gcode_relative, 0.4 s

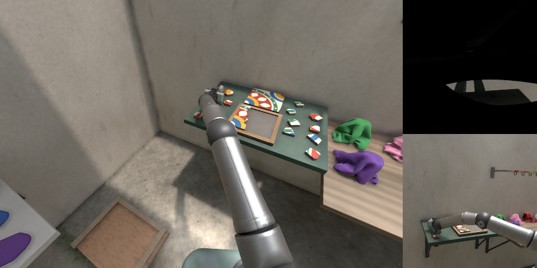R 937 88 36, 90 -36 -24, 37 93 1, 15. Camera 15 154 560, 72 4 -70, 5 -100 0

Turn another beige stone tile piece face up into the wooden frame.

G91 G1 X-16.8 Y-19.5 Z-0.5 A0.1 B0.1 C-8.5 S7.1
